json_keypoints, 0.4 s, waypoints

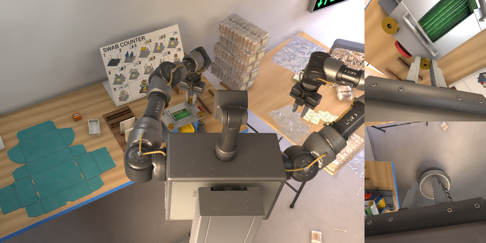R 410 -370 312, 0 0 -100, -70 -71 0, 29. L 639 48 127, 0 0 -100, 41 91 0, 22. Base. Camera -680 214 1557, 64 -6 -77, -4 -100 5
{"right": {"points": [409.6, -369.7, 431.7, 427.0, -353.0, 311.6, 392.6, -387.6, 311.7]}, "left": {"points": [638.8, 47.3, 247.2, 647.5, 67.0, 127.2, 630.4, 28.5, 127.1]}, "base": [0.0, 0.0, 0.000]}

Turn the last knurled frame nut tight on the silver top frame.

{"right": {"points": [409.8, -369.6, 431.6, 427.2, -352.9, 311.6, 392.8, -387.5, 311.7]}, "left": {"points": [638.6, 47.5, 247.0, 648.9, 49.6, 127.1, 629.2, 45.6, 127.0]}}
